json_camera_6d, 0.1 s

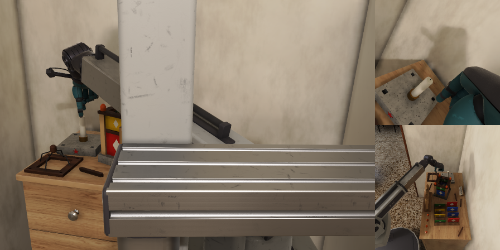R -363 -53 1213, -3 94 34, -14 -34 93, 35, tips 15 10 122, 15 84 123, 6 36 87, -9 31 78, -18 32 71. Base. Camera 1492, 3 -95 -33
{"arm": {"position": [-0.363, -0.053, 1.213], "rotation": [-0.990, 0.024, -0.140, -0.140, -0.339, 0.930], "gripper": 0.035, "thumb": [0.015, 0.010, 0.122], "index": [0.015, 0.084, 0.123], "middle": [0.006, 0.036, 0.087], "ring": [-0.009, 0.031, 0.078], "little": [-0.018, 0.032, 0.071]}, "base": [0.000, 0.000, 0.000]}

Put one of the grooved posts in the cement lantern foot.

{"arm": {"position": [-0.336, -0.049, 1.166], "rotation": [-0.997, 0.008, -0.072, -0.071, -0.330, 0.941], "gripper": 0.025, "thumb": [0.015, 0.016, 0.122], "index": [0.015, 0.073, 0.123], "middle": [0.007, 0.037, 0.087], "ring": [-0.009, 0.031, 0.078], "little": [-0.018, 0.032, 0.071]}, "base": [0.000, 0.000, 0.000]}
